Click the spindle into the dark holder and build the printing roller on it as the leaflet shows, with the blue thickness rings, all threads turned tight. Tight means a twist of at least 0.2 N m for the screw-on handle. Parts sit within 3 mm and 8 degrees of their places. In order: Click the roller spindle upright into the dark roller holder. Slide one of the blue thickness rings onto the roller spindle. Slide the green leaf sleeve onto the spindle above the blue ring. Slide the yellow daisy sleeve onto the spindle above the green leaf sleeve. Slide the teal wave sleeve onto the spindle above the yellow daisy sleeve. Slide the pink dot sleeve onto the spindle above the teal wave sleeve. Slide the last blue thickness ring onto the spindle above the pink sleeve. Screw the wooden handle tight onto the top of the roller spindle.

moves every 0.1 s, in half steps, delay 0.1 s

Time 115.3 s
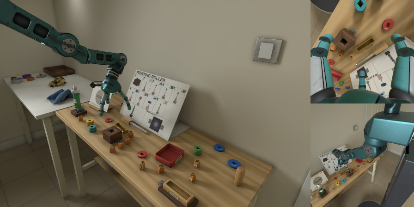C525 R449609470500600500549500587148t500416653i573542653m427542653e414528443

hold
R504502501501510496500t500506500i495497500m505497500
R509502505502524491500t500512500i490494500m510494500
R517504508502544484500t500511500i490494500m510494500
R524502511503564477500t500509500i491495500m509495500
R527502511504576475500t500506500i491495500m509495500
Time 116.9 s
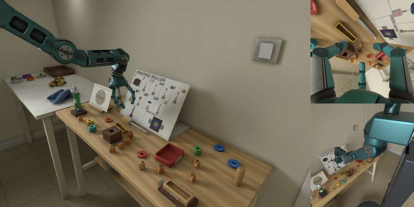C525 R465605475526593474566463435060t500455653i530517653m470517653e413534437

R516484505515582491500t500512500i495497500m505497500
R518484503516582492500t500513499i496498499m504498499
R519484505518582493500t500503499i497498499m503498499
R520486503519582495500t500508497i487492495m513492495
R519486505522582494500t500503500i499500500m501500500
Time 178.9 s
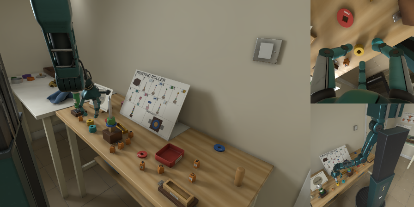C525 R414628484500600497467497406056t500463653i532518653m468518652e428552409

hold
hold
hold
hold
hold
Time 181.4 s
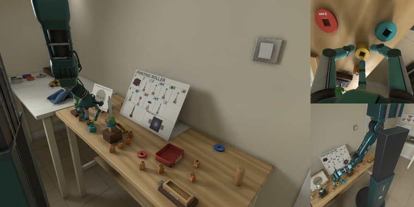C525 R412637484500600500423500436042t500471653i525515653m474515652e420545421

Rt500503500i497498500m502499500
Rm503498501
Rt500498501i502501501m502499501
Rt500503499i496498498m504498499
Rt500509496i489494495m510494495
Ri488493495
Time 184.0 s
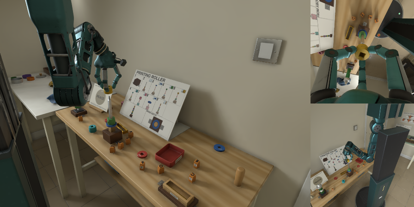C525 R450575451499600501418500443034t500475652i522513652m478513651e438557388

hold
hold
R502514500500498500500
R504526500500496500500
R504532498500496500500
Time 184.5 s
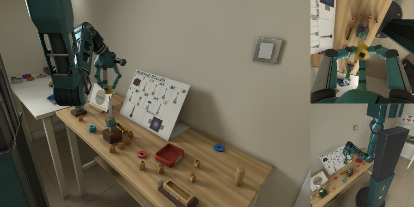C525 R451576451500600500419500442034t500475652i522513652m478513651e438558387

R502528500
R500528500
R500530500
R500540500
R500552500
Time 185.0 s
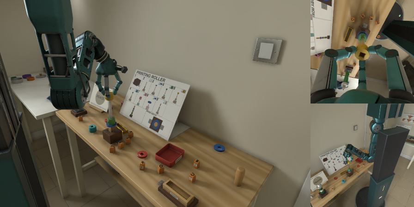C525 R451584451500600500419500441034t500475652i522513651m478513651e438558382

R500560500i481490491
R500564500i481490491
R500566500i481490491
R500564500i480490491
R500554500i480490491
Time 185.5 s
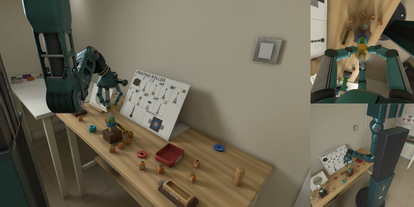C525 R451602451500600500419500441034t500475652i522513652m478513651e438558376

R500542500i480490491
R502522500i481491491
R502508500t500514494i481491491m517491492
Ri481491491
Ri481491491
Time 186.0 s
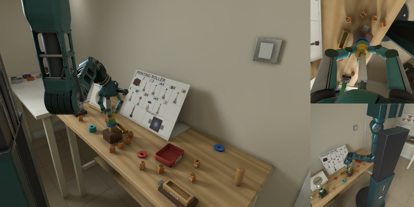C525 R451607451500600500419500441034t500475652i522513652m478513652e438558375

Rt500511496i485493493m513493494
Rt500504498i495498498m505497498
R500498500t500499500i501500500m499500500
Rt500499500
R500492500t500498500i501501500m499501500
R500466500t500498500i502501500m498501500
R500434500t500494500i505503500m495503500
R500406500t500493500i507504500m493504500
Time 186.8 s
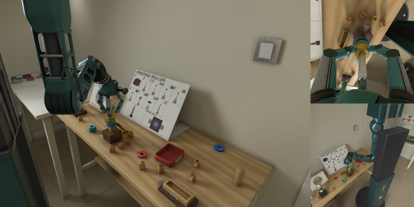C525 R451603451500600500419500441041t500471652i525514652m475514652e438558376

R496394504500500502500t500494500
R469406516508498506500
R438436530513496513500
R424502540505492514500
R427566546493488510500
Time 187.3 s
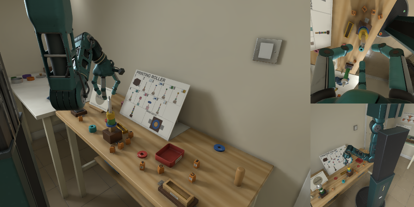C525 R441583456494600506421499439055t500464652i531518652m469518652e437558385

R445606551488486497500
R461618556487486487500
R469622550489486483500
R468622540495486486500
R455616519502494496500
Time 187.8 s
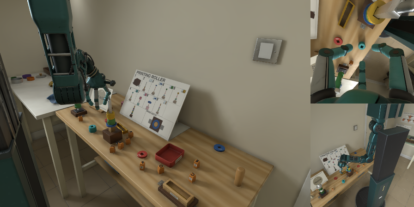C525 R431609467501600495428497431055t500464652i531518652m469518652e434556395

R444604505510504507500
R452582493
R470560494506502502500
R486534497
hold
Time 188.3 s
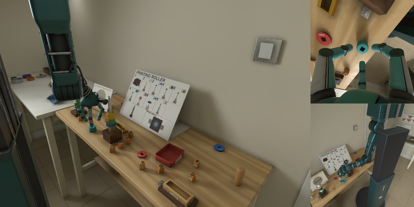C525 R420631468500600499428499431055t500464652i531518652m469518652e431556397

hold
hold
hold
hold
R500516500500502498500
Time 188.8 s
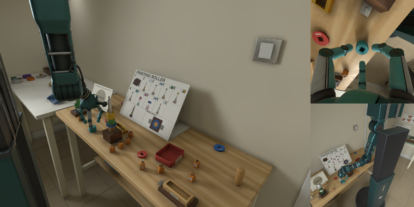C525 R420631468500600500428499431055t500464652i531518652m469518652e431556397

R500532500502504498500
R500536500502504500500
R500528500
R500516500
hold
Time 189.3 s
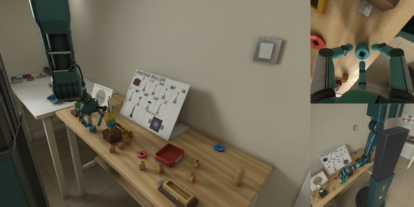C525 R420638468500600500426500433055t500464652i531518652m469518652e430555399

hold
hold
Rt500505500i496498500m504498500
Rt500510500i491495500m509495500
Rt500505500i496498500m504498500
Rt500504499i494496498m506497498
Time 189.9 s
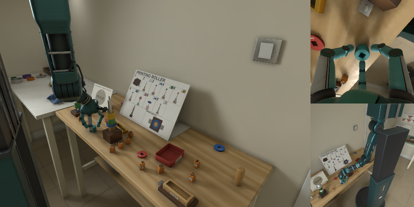C525 R420638468500600501426500433043t500471652i526515652m474515652e430555399

Rt500501500i499499500m501499500
Rt500503501i497498501m503499501
Rt500503501
Rt500501500i499500500m501500500
Rt500506497i492495496m508495496
Rt500512494i485491492m515491492
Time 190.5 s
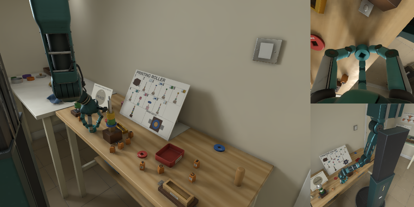C525 R420638468500600501426500433037t500473652i523513652m477513652e430555399

R500492500t500514494i483490491m517490492
R500474502t500514494i482490491m518490492
R506444502498500500500t500512495i485491493m515491493
R518410507496496502500t500509497i488493495m512493495
R532384506496496504500t500510496i487492494
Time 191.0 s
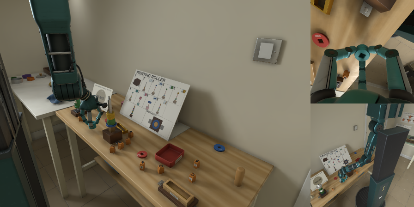C525 R421627469500600499427499432034t500474652i522513651m478513651e432556397

R546372501498496506500t500512495i485491493m515491493
R553370493t500514494i483490491m517490492
R555366485502498502500i482489491m518490491
R553368477504500500500t500514494
R556370467504500500500
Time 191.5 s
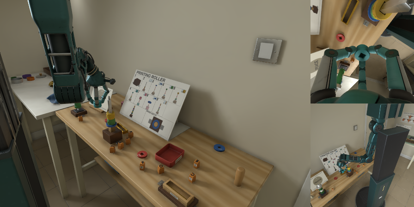C525 R434594467496600501428498431034t500475651i522513651m478513651e435557392

R559386455504500498500
R568410440502500496500
R566446436498502494500
R551480443492502494500
R530500464492502496500
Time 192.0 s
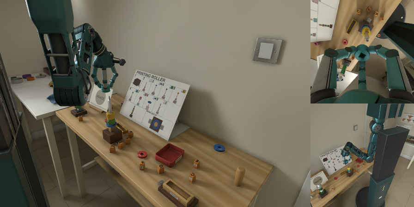C525 R449575453499600502428501431034t500475651i522513651m478513651e438557387

R515504485t500512495i485491493m515492493
R504502498t500509497i488493495m512493495
hold
hold
R500512500500504500500
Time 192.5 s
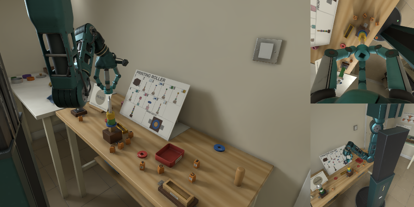C525 R451575451500600500427500431035t500474652i522513651m478513651e438558386

R502524498500508500500
R500532498500508500500
R500530500
R500528500
R500528500
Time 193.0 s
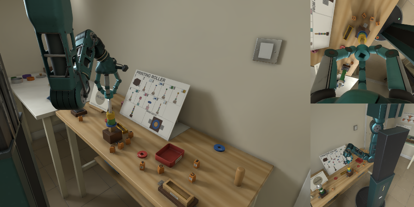C525 R451582451500600500424500435035t500474652i522513651m478513651e438558382

R500538500
R500548500
R500558500
R500560500
R500554500t500510496
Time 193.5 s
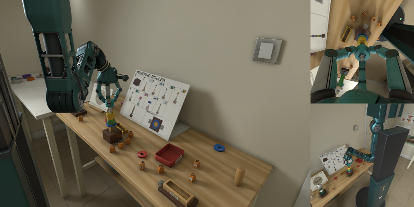C525 R451597451500600500424500435035t500474652i522513651m478513651e438558377

R502540500t500511495i486491493m514492494
R502522500t500513495i484490492m516491493
R500508500t500509496i488492494m512493495
hold
hold
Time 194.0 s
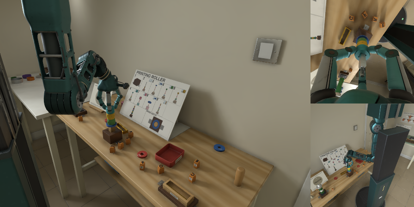C525 R451601451500600500424500435035t500474651i522513651m478513651e438558375

Rt500507497i491494496m509495496
R500498500t500502499i497498499m503498499
Rt500499500i501500500m499500500
R500492500t500499500
R500466500t500498500i501501500m499501500
R502434502t500498500i502501500m498501500
R508408506500502500500t500495500i505503500m495503500
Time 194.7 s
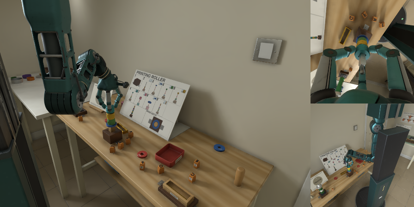C525 R451596451500600500424500435039t500472651i524514652m476514652e438558377

R519402515502504500500t500494500i506504500m494503500
R544440533502504498500t500494501
R565488544500502496500i503502501m497502501
R564528528494500496500
R550538505492500498500
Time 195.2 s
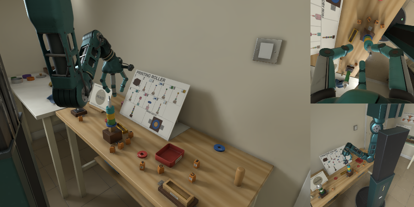C525 R461582458501600501423502436054t500464652i531518652m469518652e439557389

R526530494
hold
hold
hold
hold
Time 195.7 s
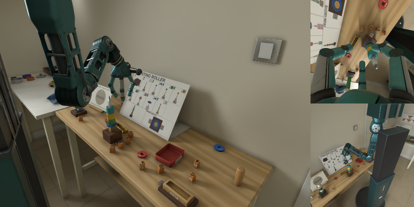C525 R465587457502600498423500436055t500464652i531518653m469518653e439557388

B502500507
B505500519
R500500500 B509500533
R500500502 B512501546
B516501558
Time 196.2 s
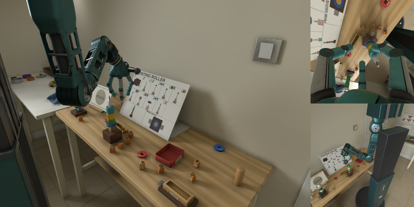C525 R461587462502600499428501430055t500464652i531518653m469518653e441557391

R500500502500498500500 B518501567
R500500502 B521501574
B522502579
B522502581
B522502580
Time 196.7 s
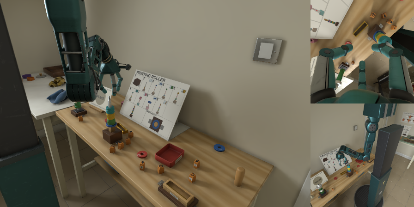C525 R444587475503600499450501413055t500464652i531518653m469518653e443557402

B521502576
B520501571
B517501563
B514501553
B511501542
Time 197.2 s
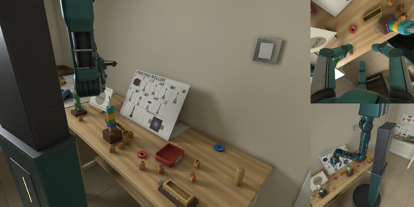C525 R428587483503600500470500405055t500464652i531518653m469518653e443557412

B508501528
R501500498 B504500514
hold
hold
hold
